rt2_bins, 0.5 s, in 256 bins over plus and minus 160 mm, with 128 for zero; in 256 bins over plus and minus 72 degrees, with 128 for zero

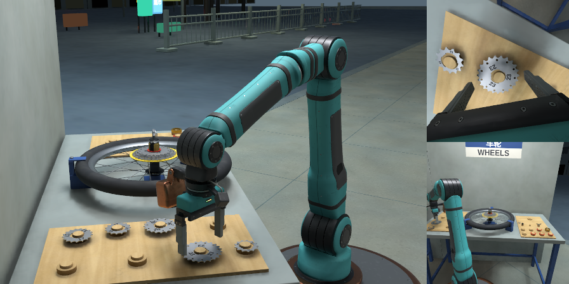R 594 340 51, 0 -1 -100, 87 49 -1, 109. Camera 884 1357 601, -29 -92 -28, -95 30 0

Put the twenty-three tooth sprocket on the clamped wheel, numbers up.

0 128 128 117 128 128 128 3
